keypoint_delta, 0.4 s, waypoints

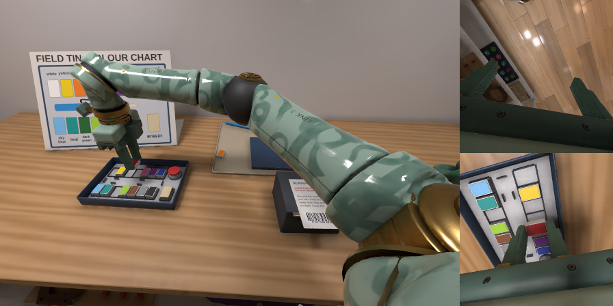R -254 315 377, 0 100 0, 7 0 100, 29. L -340 262 -187, 2 100 -2, -69 0 -72, 110. Base. Head -46 37. Camera 367, 0 61 79, 100 0 0

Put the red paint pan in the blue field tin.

R499508501504501528500501471 L500500500 B500500500
